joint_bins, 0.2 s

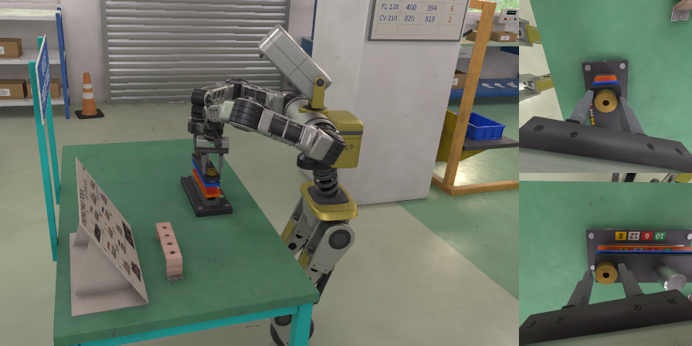R joints 92 49 -85 109 -86 95 -142, 419 -192 154, 0 1 -100, -39 92 1, 45. L joints 115 13 -110 100 -68 73 163, 387 2 154, 0 1 -100, 99 -12 0, 44. Torso joints 420. Base. Camera 535 1621 861, -18 -90 -40, -98 17 6

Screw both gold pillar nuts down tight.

128 128 128 128 128 128 127 70 128 128 128 127 128 128 128 76 128 128 128 128
